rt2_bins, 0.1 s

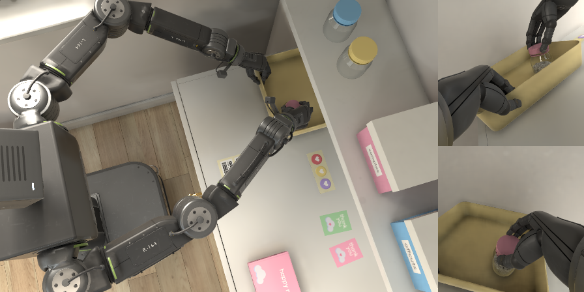R 733 93 82, 10 54 -84, 99 -15 3, 39, tips 13 13 104, 18 63 105, 3 65 106, -10 60 102, -23 61 92. L 676 213 42, 21 -38 -90, -93 20 -30, 0, tips 15 -30 104, 19 -42 105, 3 -41 103, -10 -39 103, -23 -41 92. Camera 409 -207 1203, 7 21 -97, 96 -28 0

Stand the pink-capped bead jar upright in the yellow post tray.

0 128 128 128 128 128 128 175 127 118 130 129 133 130 127 132 130 128 129 129 128 128 128 128 128 128 128 128 128 254 128 128 128 128 128 128 128 128 128 128 128 128 128 128 128
